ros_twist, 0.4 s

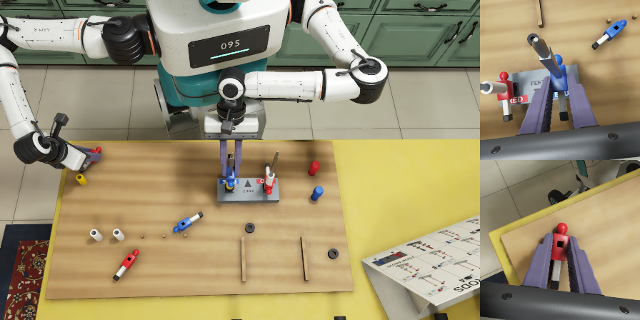R 150 -427 32, -29 33 -90, 76 65 0, 21. L 370 -66 145, 42 -12 -90, -29 -96 0, 21. Base. Camera 766 -221 1103, -39 18 -90, 32 95 5

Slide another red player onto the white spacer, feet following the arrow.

right_twist: {linear: {x: 0.000, y: 0.000, z: 0.000}, angular: {x: 0.00, y: 0.00, z: 0.00}}
right_gripper: {position: 0.000}
left_twist: {linear: {x: -0.001, y: -0.001, z: -0.052}, angular: {x: 0.00, y: 0.00, z: 0.00}}
left_gripper: {position: 0.038}
cmd_vel: {linear: {x: 0.000, y: 0.000}, angular: {z: 0.000}}
